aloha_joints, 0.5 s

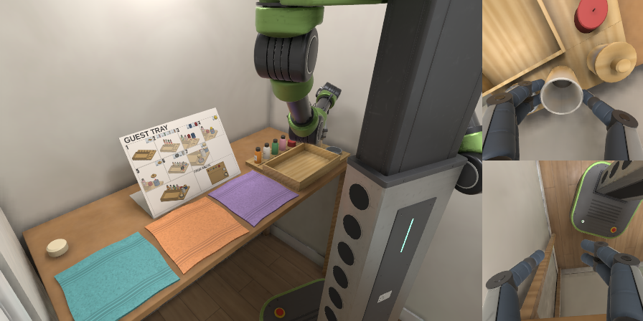R joints 9 -51 133 -38 -65 -108, 168 -298 -13, 0 0 -100, -34 94 0, 55, tips 0 -37 146, 12 36 147, -12 36 147. L joints -50 36 65 -25 -69 -140, 535 -246 82, 0 0 -100, 98 -20 0, 49, tips 0 33 145, 12 -34 146, -12 -33 146. Torso joints 638. Base. Camera -519 574 677, 81 -32 -50, -38 -93 -2
[-0.864, 0.625, 1.138, -0.435, -1.212, -2.438, 0.39, 0.000, 0.033, 0.145, 0.012, -0.034, 0.146, -0.012, -0.033, 0.146, 0.155, -0.898, 2.327, -0.666, -1.141, -1.880, 0.44, 0.000, -0.037, 0.146, 0.012, 0.036, 0.147, -0.012, 0.036, 0.147, 0.638, 0.000, 0.000, 0.000]

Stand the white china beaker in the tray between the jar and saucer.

[-0.863, 0.622, 1.143, -0.434, -1.213, -2.440, 0.55, 0.000, 0.044, 0.145, 0.012, -0.043, 0.146, -0.012, -0.043, 0.146, 0.155, -0.898, 2.327, -0.666, -1.141, -1.880, 0.44, 0.000, -0.037, 0.146, 0.012, 0.036, 0.146, -0.012, 0.036, 0.146, 0.638, 0.000, 0.000, 0.000]
